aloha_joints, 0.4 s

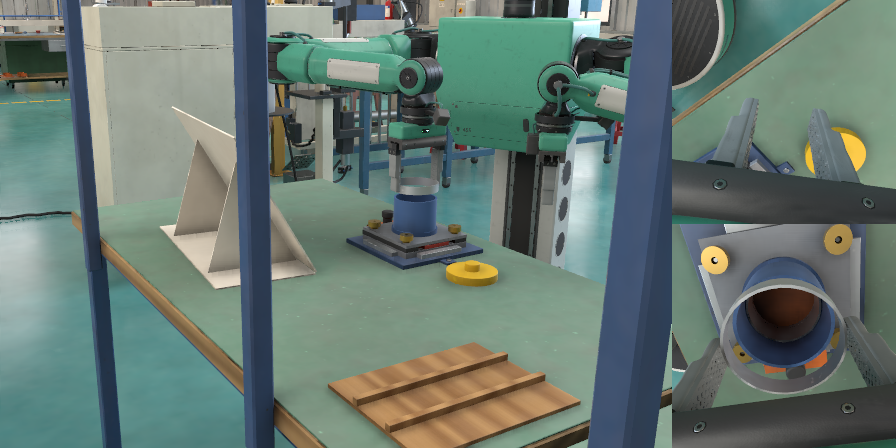R joints 92 22 -92 110 -89 88 19, 489 -13 917, 0 0 -100, 93 -38 0, 90. L joints 66 56 -63 129 85 -103 1, 440 239 919, -1 -1 -100, 93 37 -1, 40. Torso joints 570. Base. Camera 1799 713 1262, -79 -55 -28, -58 82 1
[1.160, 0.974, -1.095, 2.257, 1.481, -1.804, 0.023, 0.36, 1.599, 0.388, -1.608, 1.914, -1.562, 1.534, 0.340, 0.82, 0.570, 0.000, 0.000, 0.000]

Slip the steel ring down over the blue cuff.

[1.160, 0.974, -1.096, 2.257, 1.481, -1.804, 0.023, 0.36, 1.609, 0.313, -1.638, 1.831, -1.517, 1.612, 0.330, 0.73, 0.570, 0.000, 0.000, 0.000]
